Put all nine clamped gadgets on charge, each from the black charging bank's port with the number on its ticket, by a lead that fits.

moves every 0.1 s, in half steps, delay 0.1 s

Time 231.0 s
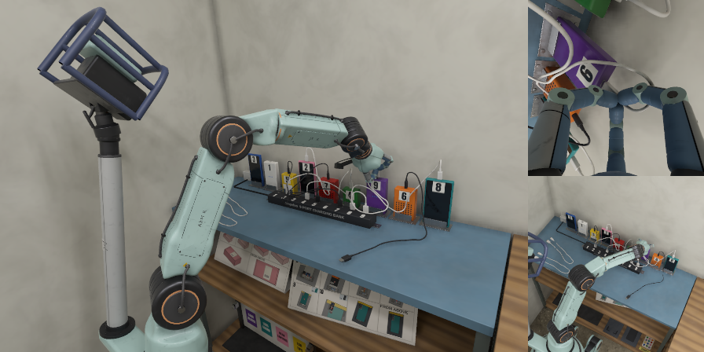C520 R584592490550565556544424549002t500494631i509505632m492505632e474537421

hold
hold
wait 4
R501512501
R501516501t500503498i492495494m508495494
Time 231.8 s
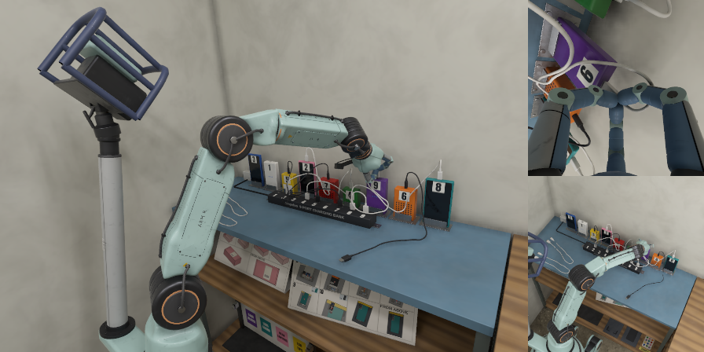C520 R584592490550566556544425549002t500494631i509505632m492505632e474537421

R500520500t500506496i488493491m512492491
R500522503i487493490m513492490
R500526503
R501528504
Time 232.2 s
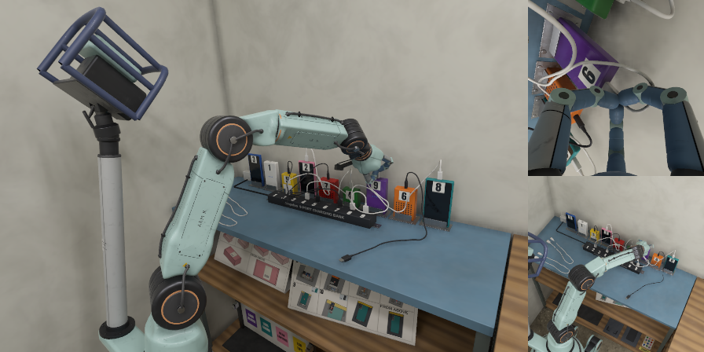C520 R584593489551565557543424549001t500495630i509506632m491506632e474537421

R501528504
R501526504
R501520504
R501512504
